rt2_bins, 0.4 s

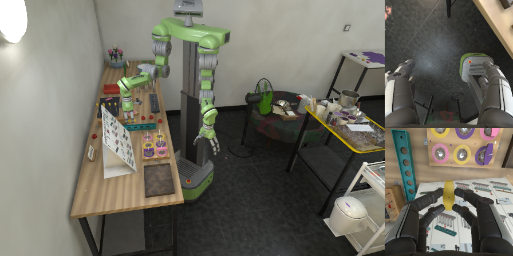R 553 -71 211, 0 -1 -100, 62 78 -1, 19, tips 18 -17 147, 18 18 146, -18 14 147, -18 -16 147. L 397 429 143, 0 0 -100, 0 -100 0, 126, tips 18 74 147, 18 -74 147, -18 -74 147, -18 74 147. Base. Camera 1407 1015 1122, -67 -46 -58, -59 81 4

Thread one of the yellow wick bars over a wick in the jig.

0 109 180 86 129 127 125 246 128 128 128 128 128 128 128 128 128 128 128 128 128 128 128 128 128 128 0 128 128 128 128 128 128 128 128 128 128 128 128 128 128 128
